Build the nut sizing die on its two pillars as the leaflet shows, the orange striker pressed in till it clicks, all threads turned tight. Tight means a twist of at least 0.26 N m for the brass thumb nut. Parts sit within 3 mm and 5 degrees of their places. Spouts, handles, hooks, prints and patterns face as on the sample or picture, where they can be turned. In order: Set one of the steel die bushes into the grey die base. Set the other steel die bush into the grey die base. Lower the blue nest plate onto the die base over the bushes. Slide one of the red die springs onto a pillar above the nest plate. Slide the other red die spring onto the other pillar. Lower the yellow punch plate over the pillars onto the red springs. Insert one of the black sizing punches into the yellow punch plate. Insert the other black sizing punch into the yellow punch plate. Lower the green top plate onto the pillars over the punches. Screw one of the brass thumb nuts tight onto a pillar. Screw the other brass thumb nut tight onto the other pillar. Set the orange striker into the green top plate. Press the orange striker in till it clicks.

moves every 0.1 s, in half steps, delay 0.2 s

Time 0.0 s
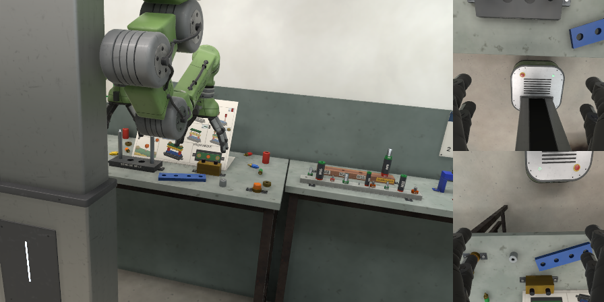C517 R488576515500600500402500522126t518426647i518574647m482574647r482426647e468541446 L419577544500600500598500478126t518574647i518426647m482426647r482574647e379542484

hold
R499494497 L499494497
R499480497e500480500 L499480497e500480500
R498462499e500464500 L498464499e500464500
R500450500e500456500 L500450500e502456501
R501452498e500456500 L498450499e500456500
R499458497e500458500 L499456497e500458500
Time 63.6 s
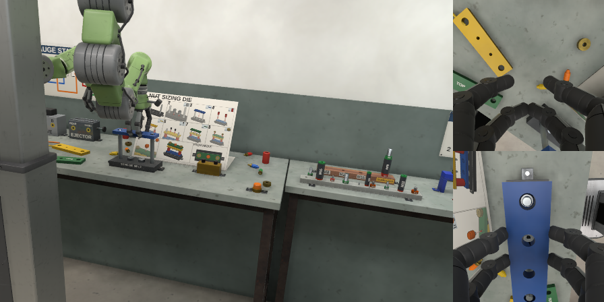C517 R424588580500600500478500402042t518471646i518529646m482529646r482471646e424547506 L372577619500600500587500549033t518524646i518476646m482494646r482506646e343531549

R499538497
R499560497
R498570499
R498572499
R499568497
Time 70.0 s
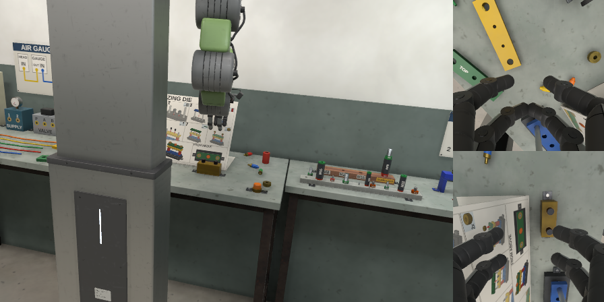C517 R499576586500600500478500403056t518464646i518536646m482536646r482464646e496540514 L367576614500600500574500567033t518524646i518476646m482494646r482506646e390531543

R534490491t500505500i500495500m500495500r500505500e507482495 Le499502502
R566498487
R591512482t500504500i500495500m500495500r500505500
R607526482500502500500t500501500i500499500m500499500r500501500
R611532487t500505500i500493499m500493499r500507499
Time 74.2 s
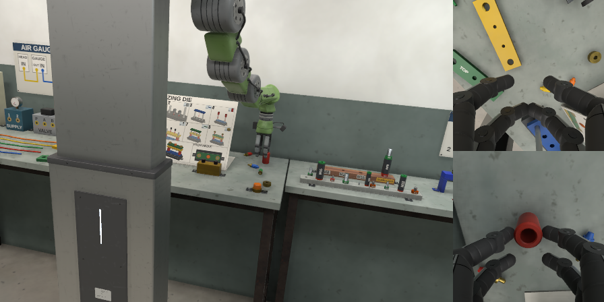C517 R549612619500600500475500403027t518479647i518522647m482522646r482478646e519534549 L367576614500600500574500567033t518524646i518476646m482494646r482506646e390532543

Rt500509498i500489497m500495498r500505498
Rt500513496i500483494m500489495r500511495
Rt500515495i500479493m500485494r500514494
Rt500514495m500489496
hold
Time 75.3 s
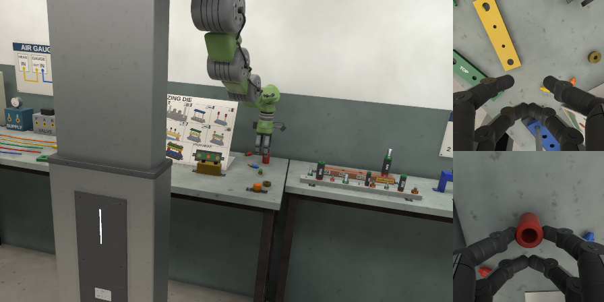C517 R549612619500600500475500403024t518481647i518521647m482506642r482493643e519534549 L367576614500600500574500567033t518524646i518476646m482494646r482506646e390532543

R465456447
R449448425
R442440413
R438436408
R437436410
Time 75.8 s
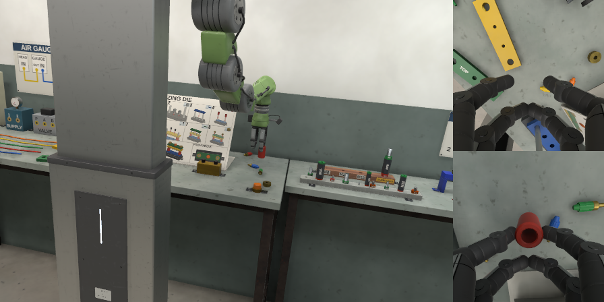C517 R541601607500600501475501403024t518481647i518521647m482506642r482493643e513541537 L367576614500600500574500567033t518524646i518476646m482494646r482506646e390532543

R432438414
R425440419
R415442430
R403448444
R392460470497502501500
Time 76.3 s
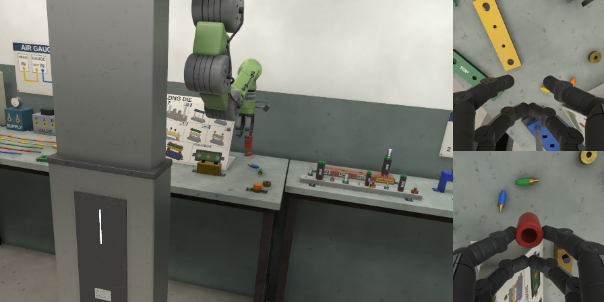C517 R523585585501600501475501403024t518481647i518521647m482506642r482493643e502544515 L367576614500600500574500567033t518524646i518476646m482494646r482506646e389532543

R383472495
R378482508
R375488509498500504500
R374490503
R374490499
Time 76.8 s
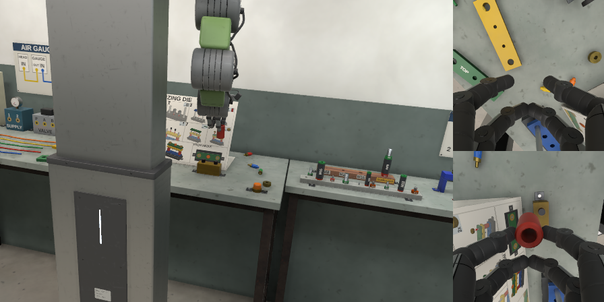C517 R494576581501600500474501404024t518481647i518521647m482506642r482493643e495540508 L367576614500600500574500567033t518524646i518476646m482494646r482506646e389532543

R373490492
R372490489
R373492487
R375494488
R379496488
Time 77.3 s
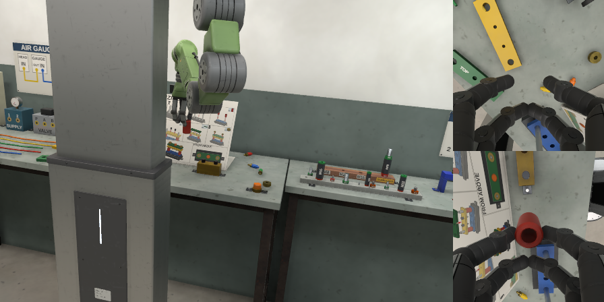C517 R462574581501600500474500404024t518481647i518521647m482506642r482493643e488539513 L367576614500600500574500567033t518524646i518476646m482494646r482506646e390532543

R388498488
R413504490
R441508491
R472506494
hold
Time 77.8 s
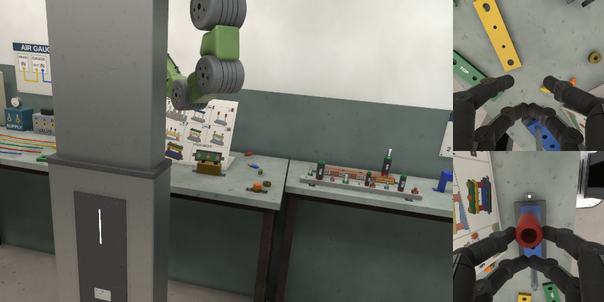C517 R434574578501600500474500404024t518481647i518521647m482506642r482493643e477539519 L367577614500600500574500567033t518524646i518476646m482494646r482506646e390532543

hold
hold
R501500498
hold
R501506498
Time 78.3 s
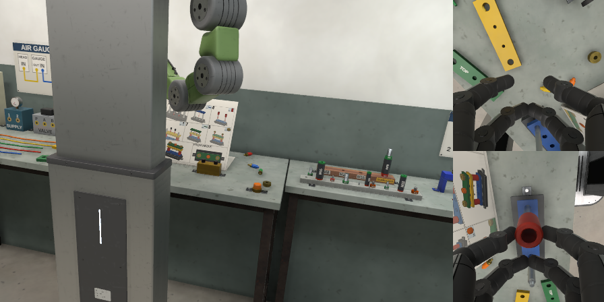C517 R432575578500600500474500404024t518481647i518521647m482506642r482493643e475540520 L367576614500600500574500567033t518524646i518476646m482494646r482506646e390532543

R503516499
R504524500
R503530499e504514497
R501544498e506514492
R501562498e507524490 Le499498502
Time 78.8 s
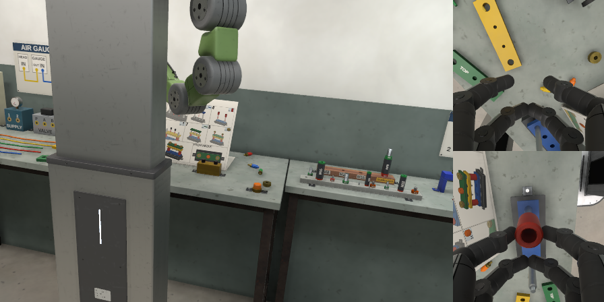C517 R432579579500600500474500404024t518481647i518521647m482506642r482493643e475542520 L367576614500600500574500567033t518524646i518476646m482494646r482506646e390532543

R501574498
R501574498
R501562498
R499544497
R499524497
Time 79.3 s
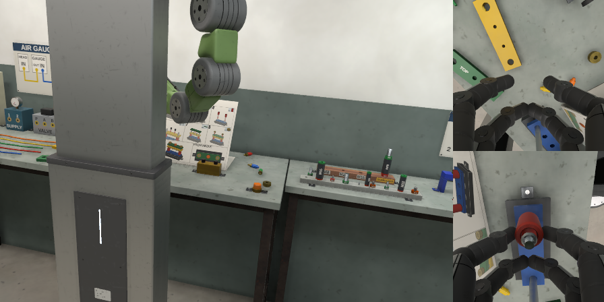C517 R432596579500600499474499404024t519481647i518521647m482506642r482493643e476549518 L367576614500600500574500567033t518524646i518476646m482494646r482506646e390532543

hold
R501500498
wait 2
Rt500507498i500489497m500498499r500502499 Lm500481501r500519501
Rt500499500i500499500m500499500r500501500 Lt500504500i500497500m500477501r500523501
Ri500501500m500501500r500499500
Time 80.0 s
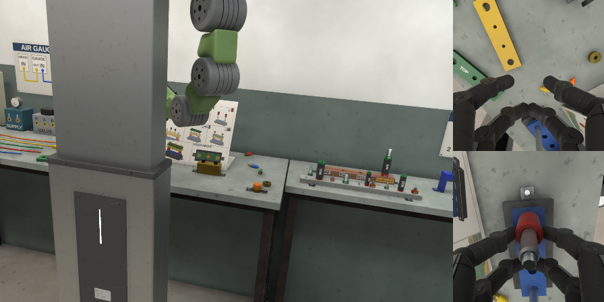C517 R432601579500600500474500404024t519481647i518521647m482506642r482493643e477551517 L367576614500600500574500567033t518524646i518476646m482494646r482506646e390532543

R501496498t500498500i500502500m500502500r500498500 Li500497500
R501478498t500498500i500502500m500503500r500497500 Lm500496500r500504500
R504454497t500497500i500502500m500503500r500497500
R519424499t500494499i500506499m500513502r500487502
R538404500t500496499i500504499m500515503r500486503
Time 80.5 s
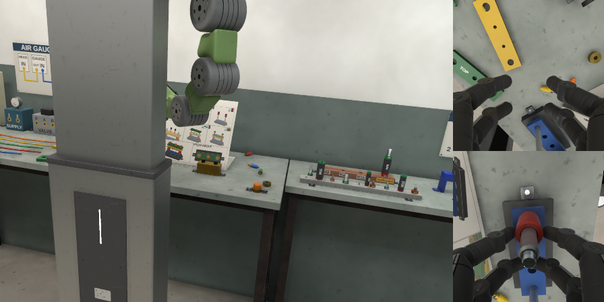C517 R432599579500600500474500403030t519478647i518524648m482508643r482491643e477551517 L367577614500600500574500567039t518528646i518473647m482472647r482528647e390532543

R568406504i500502499m500514503r500487503
R596424508i500499500m500509502r500492502
R615448509i500499500
R625468512r500497501
R629484512
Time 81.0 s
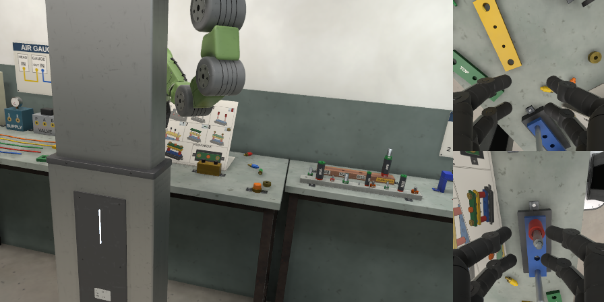C517 R445578580499600501474500404038t519473646i518527647m482524646r482476646e481542517 L367577614500600500574500567040t518528646i518472647m482472647r482528647e390532543

R630494510m500501500
R632498511
R632500511
R632500511
R633500509
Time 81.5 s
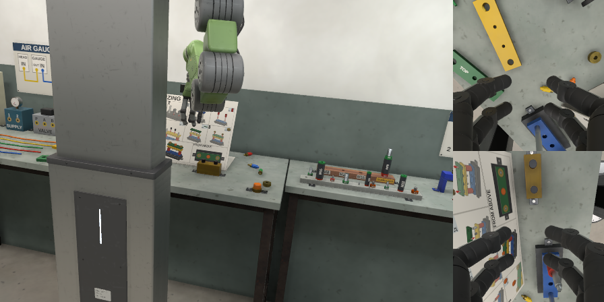C517 R477574583499600500474500404037t519473646i518527647m482526646r482474647e491537512 L367576614500600500574500567040t518528646i518472647m482472647r482528647e389532543

R633500509
R632500511
R632500511
R632500511
R632502511
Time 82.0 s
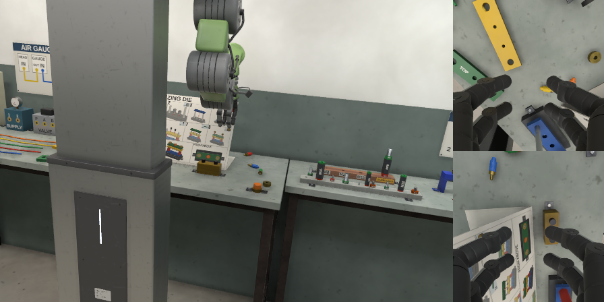C517 R511574587499600500474500404037t519473646i518527647m482526646r482474647e499535515 L367576614500600500574500567040t518528646i518472647m482472647r482528647e390532543

R632502511
R629504509
R620506509
R594510507
R564512502
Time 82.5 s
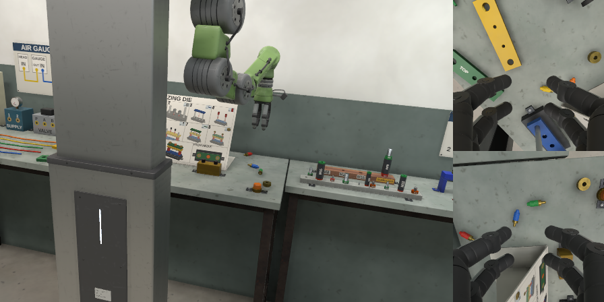C517 R544574590499600500474499404037t519473646i518527647m482526646r482474647e511532524 L367576614500600500574500567040t518528646i518472647m482472647r482528647e390532543

R532508499
R510502498
hold
hold
B501501500
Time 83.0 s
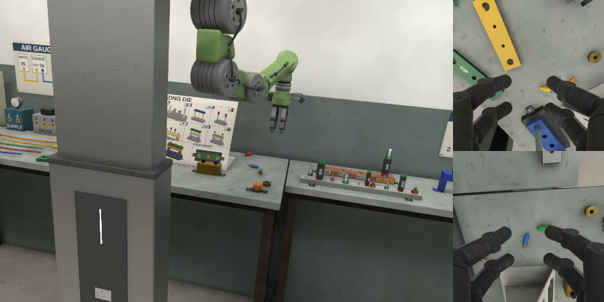C517 R558577592499600500474500404037t519473646i518527647m482526646r482474647e518531528 L367576614500600500574500567040t518528646i518472647m482472647r482528647e390532543

B505507500
B512520500
B520533500
B526544500
R486496509499500497500 B528548501
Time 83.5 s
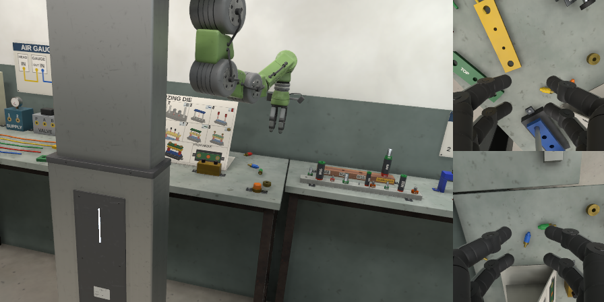C517 R557577593499600500474500404037t519473646i518527647m482526646r482474647e515531531 L366575616499600500574500567040t518528646i518472647m482472647r482528647e387532546

B528548501
B524541500
B518530500
B510516500
hold
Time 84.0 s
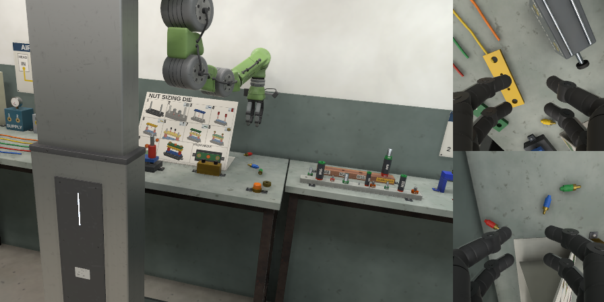C517 R534577614500600500474500403037t519473646i518527647m482526646r482474647e495531550 L343578637501600499574500567040t518528646i518472647m482472647r482528647e367532564

hold
hold
hold
hold
hold
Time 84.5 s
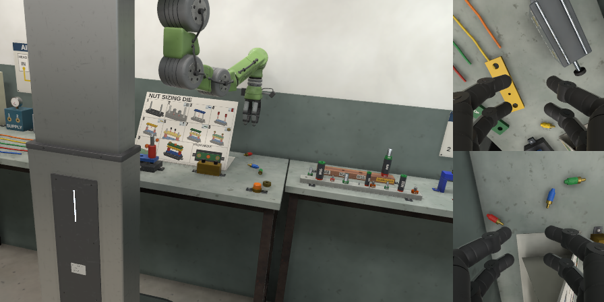C517 R534577615500600500474500404037t519473646i518527647m482526646r482474647e492531553 L342576638500600500574500567040t518528646i518472647m482472647r482528647e364532567

hold
hold
hold
hold
L507502504500482500500
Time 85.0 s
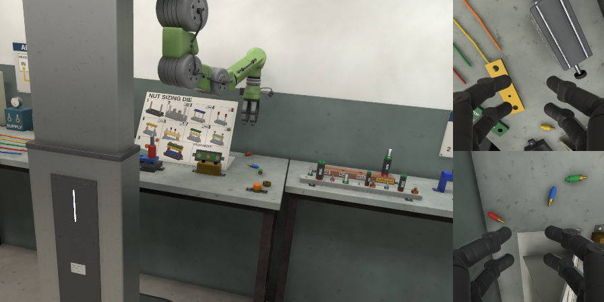C517 R532577617500600500474500403037t519473646i518527647m482526646r482474647e492531553 L341577639500600500574500567040t518528646i518472647m482472647r482528647e364532567

L514508512501462498500
L525512520501448498500
L533516527503440499500
L545520535503432499500
L552524539503426499500
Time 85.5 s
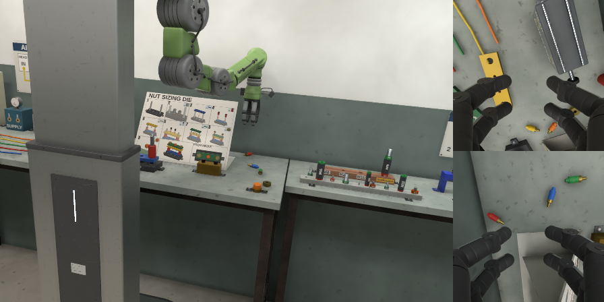C517 R533577616500600500474500403037t519473646i518527647m482526646r482474647e492531553 L344578641501600500557499582040t518528646i518472647m482472647r482528647e364534569

L557526542501422498500
L558526544502420496500
L558526544502418496500
L556528543504416497500
L556528543505418496500
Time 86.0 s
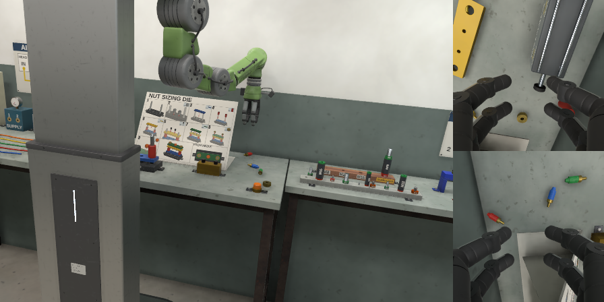C517 R533577616500600500474500403037t519473646i518527647m482526646r482474647e492531553 L358584652501600501494499600040t518528646i518472647m482472647r482528647e367540577

L556528543503422495500
L556530543503426495500
L553534542502432496500
L548534537502440496500
L541532533502450496500
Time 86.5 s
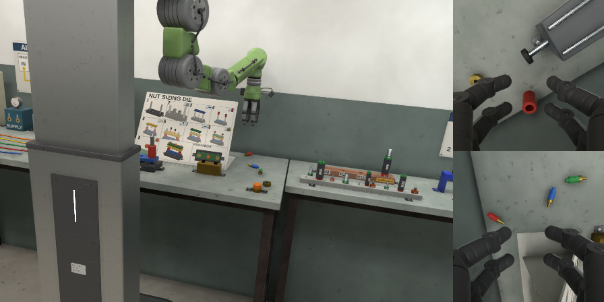C517 R533577616500600500474500403037t519473646i518527647m482526646r482474647e492531553 L373592664502600504430499572040t518528646i518472647m482472647r482528647e372543585

L533532524502470496500
L521530516501486498500
L511518506
hold
L499498497503500499500
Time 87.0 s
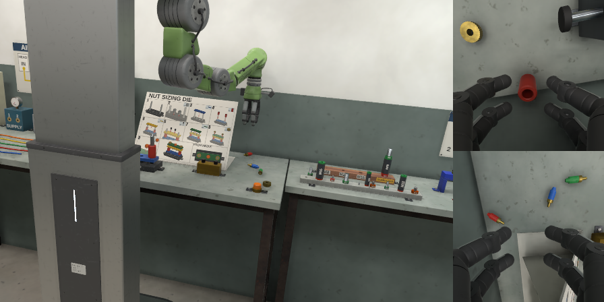C517 R533577616500600500474500403037t519473646i518527647m482526646r482474647e492531553 L383601672502600505409500542040t518528646i518472647m482472647r482528647e376542592

hold
hold
hold
hold
L496500498
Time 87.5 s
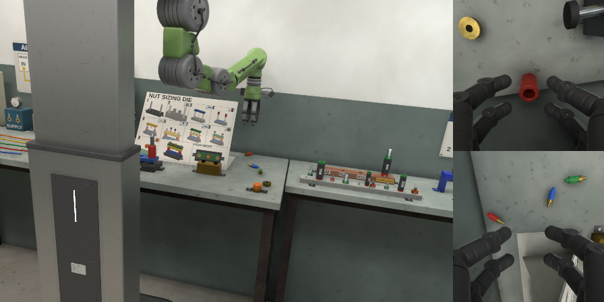C517 R533577616500600500474500403037t519473646i518527647m482526646r482474647e492531553 L383602672503600506409500542040t518528646i518472647m482472647r482528647e376543592

hold
L496498498
hold
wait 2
L499512497
L500526496
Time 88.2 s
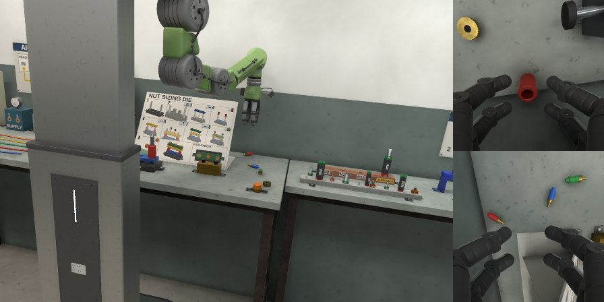C517 R533577616500600500474500403037t519473646i518527647m482526646r482474647e492531553 L383602673503600506409500542040t518528646i518472647m482472647r482528647e376543592

L501536494
L500534496
L499528497
L499520497
L499510497
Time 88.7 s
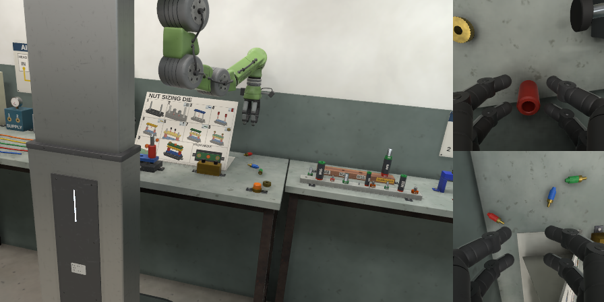C517 R533577616500600500474500403037t519473646i518527647m482526646r482474647e492531553 L383610672503600505409500542040t518528646i518472647m482472647r482528647e376544591

hold
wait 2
Lm500509502r500491502
Lm500511500r500489500
Lm500512499r500488499
Lm500514497r500486497
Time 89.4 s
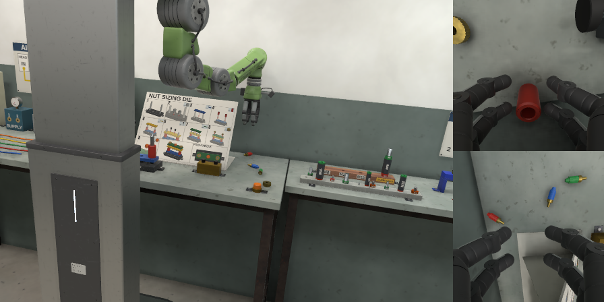C517 R533577616500600500474500403037t519473646i518527647m482526646r482474647e492531553 L383612672503600506409500542040t518528646i518472647m482473647r482527647e376544591

Lm500515496r500485496
hold
hold
hold
hold
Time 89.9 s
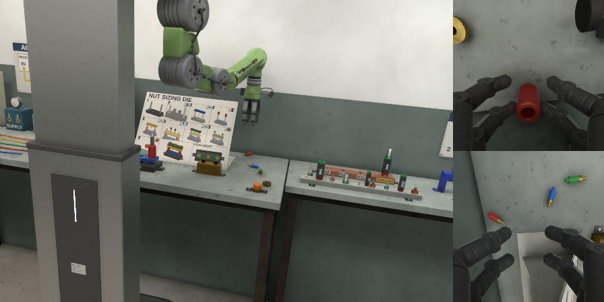C517 R533577616500600500474500403037t519473646i518527647m482526646r482474647e492531553 L383612672503600506409500542040t518528646i518472647m482479648r482521648e376544591

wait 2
L500486496
L503470490
L510448476497500501500
L517430459
L524412447496500503500
L526404439495500502500
L527402440495500502500
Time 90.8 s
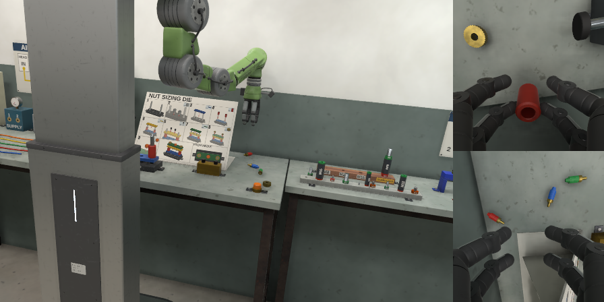C517 R533577616500600500474500403037t519473646i518527647m482526646r482474647e492531553 L385602668502600505409500542040t518528646i518472647m482479648r482521648e377545588

L525408443493500501500
L521428457
L513450471495500502500
L507474483
hold
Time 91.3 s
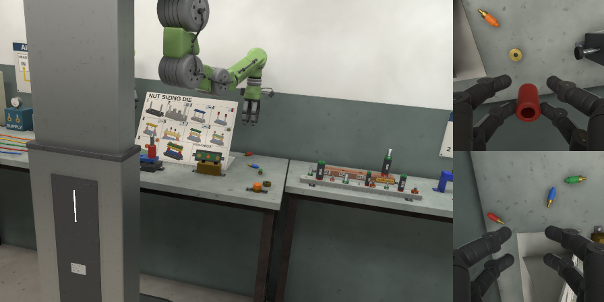C517 R533577616500600500474500403037t519473646i518527647m482526646r482474647e492531553 L391579654501600502409500542040t518528646i518472647m482479648r482521648e379542580

hold
hold
Le501486503
B493498500
B480495500
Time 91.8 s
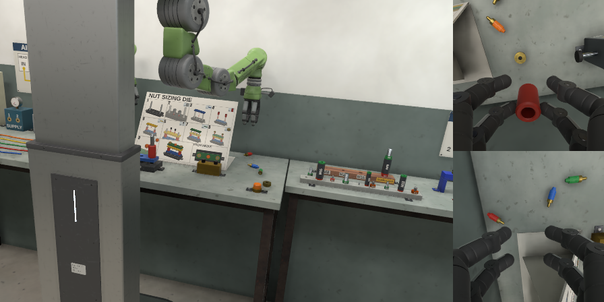C517 R533577616500600500474500403037t519473646i518527647m482526646r482474647e492531553 L392576652500600500409500542040t518528646i518472647m482479648r482521648e380540580

B465492500
B454489500
B445486500
B440484500
B439485500
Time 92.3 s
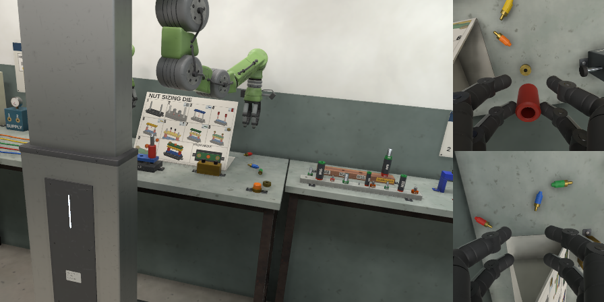C517 R533577605500600500474500403037t519473646i518527647m482526646r482474647e492531540 L392577640500600500409500542040t518528646i518472647m482479648r482521648e380539566

B443486500
B450487500
B460490500
B473493500
B487497500
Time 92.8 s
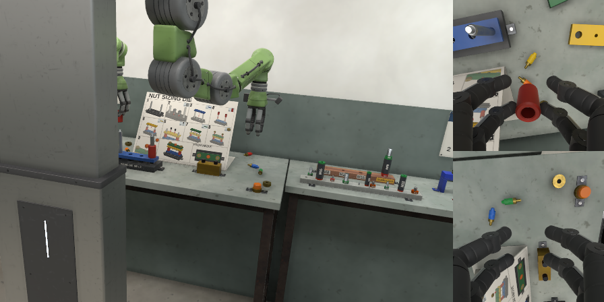C517 R534576572500600500474500403037t519473646i518527647m482526646r482474647e493531510 L393576608500600500409500542040t518528646i518472647m482479648r482521648e381539536

hold
hold
hold
hold
hold
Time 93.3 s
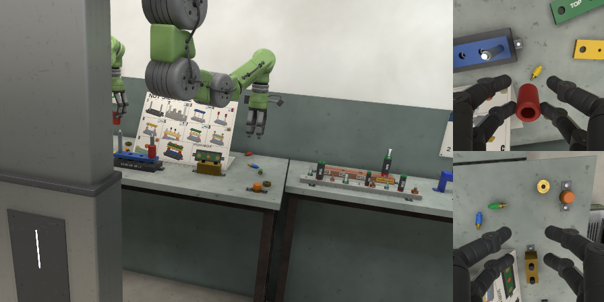C517 R534577565500600500474500403037t519473646i518527647m482526646r482474647e493531502 L393576601500600500409500542040t518528646i518472647m482479648r482521648e381539529

hold
hold
hold
hold
hold
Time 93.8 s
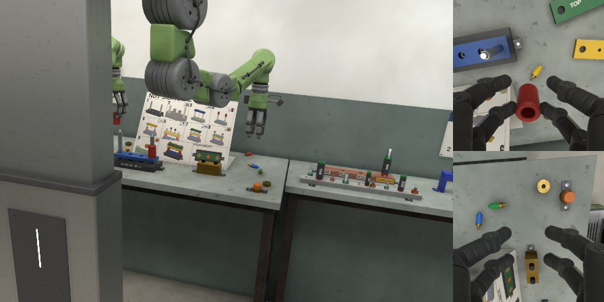C517 R534576565500600500474500404037t519473646i518527647m482526646r482474647e493531502 L393576600500600500409500542040t518528646i518472647m482479648r482521648e381539529

L507494479
L517488455500498500500
L532484427500496500500
L541486411500496500500
L535494421500496500500
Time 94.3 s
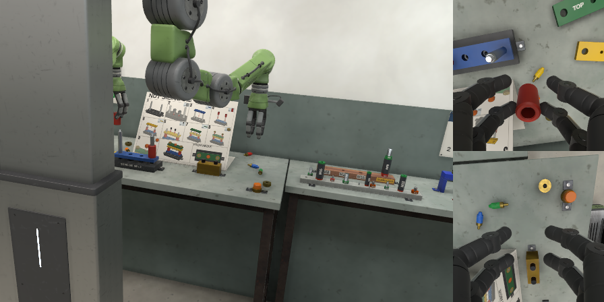C517 R534577566500600500474500403037t519473646i518527647m482526646r482474647e493531502 L395576597500600500409500541040t518528646i518472647m482479648r482521648e381539525

L525504443
L512506473498498499500
hold
L498500499
hold
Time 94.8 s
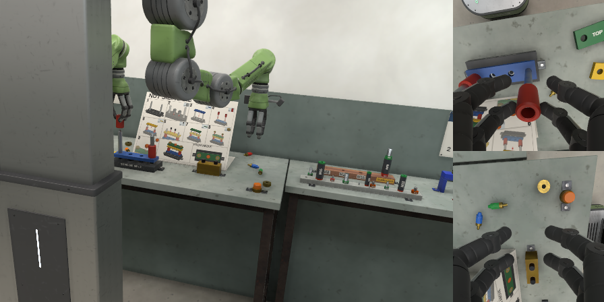C517 R534577565500600500474500403037t519473646i518527647m482526646r482474647e493531502 L403574581500600501408500539040t518528646i518472647m482479648r482521648e381540512

L498500495
L497510496
L499522497e500510500
L498530499e500510496
L498538499e498512495
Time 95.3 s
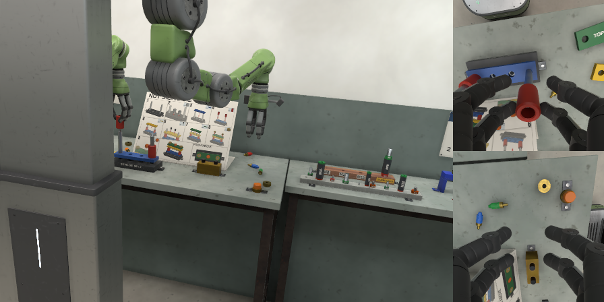C517 R534577565500600500474500403037t519473646i518527647m482526646r482474647e493531502 L403575581500600500408500538040t518528646i518472647m482479648r482521648e381541512

L498554499500500500500
L499568497
L499572497
L499570497
L498552499
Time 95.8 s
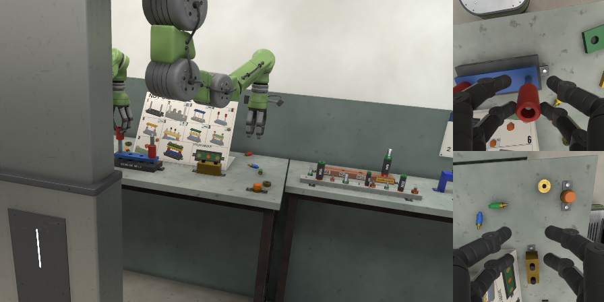C517 R534577565500600500474500403037t519473646i518527647m482526646r482474647e493532502 L403588581500600500408500538040t518528646i518472647m482479648r482521648e381547510

L500534500
L500514500
L499504497
hold
hold
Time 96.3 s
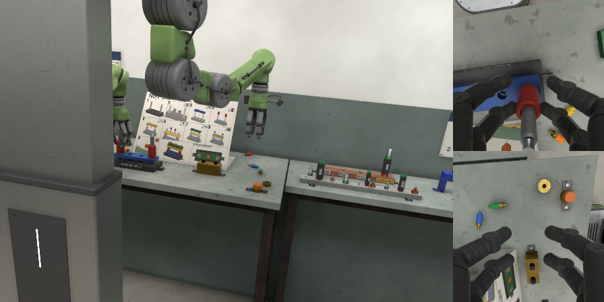C517 R534577565500600500474500403037t519473646i518527647m482526646r482474647e493531502 L403600581500600500408500538040t518528646i518472647m482480648r482521648e380552509

Lm500494500r500504500
Lm500489500r500507500
Lm500488500r500510500
Lm500492500r500507500
Lm500500499r500501499
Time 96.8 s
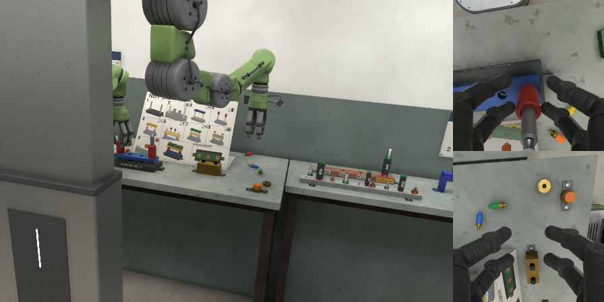C517 R534577565500600500474500403037t519473646i518527647m482526646r482474647e493531502 L403600581500600500408500538040t518528646i518472647m482474648r482525648e380552508

L498498499m500504499r500497499
Lm500505499
Lr500498499
hold
hold
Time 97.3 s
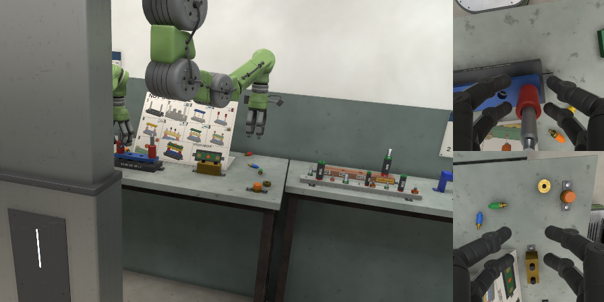C517 R534577565500600500474500403037t519473646i518527647m482526646r482474647e493531502 L403600581500600500408500538040t518528646i518472647m482473647r482527647e380552508

L498480499t500505500i500495500m500494500r500507500
L498456499t500510500i500490500m500489500r500511500
L494426506
L491406518500498500500r500507500
L482404543500486500500
L473418567500472500500
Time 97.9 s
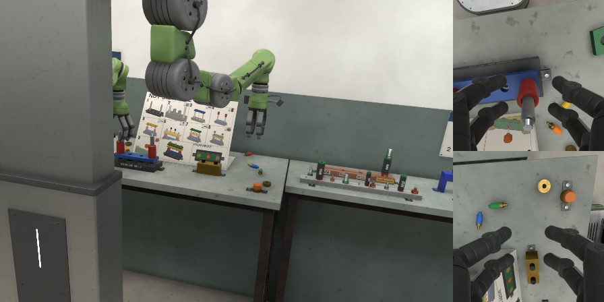C517 R534577565500600500474500403037t519473646i518527647m482526646r482474647e493531502 L402592582500600500408500539055t518536646i518465647m482465647r482535647e380549510

L464444590498458499500
L455470603498448499500
L443498603500438500500
L432516593502432501500
L415534570502428501500
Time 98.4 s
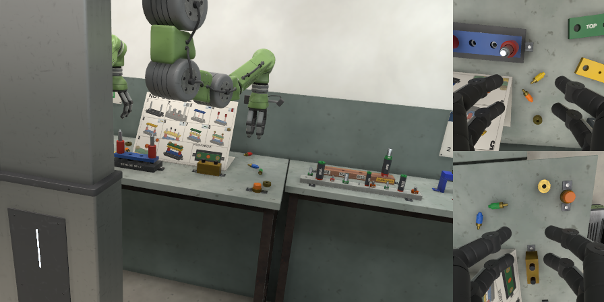C517 R534577565500600500474500403037t519473646i518527647m482526646r482474647e493532502 L395574600501600499401501511059t518538646i518463647m482463647r482538647e381537529

L404548544502426501500
L399562516502426501500
L397568498504428502500
L399574485504432502500
L405574479502438501500
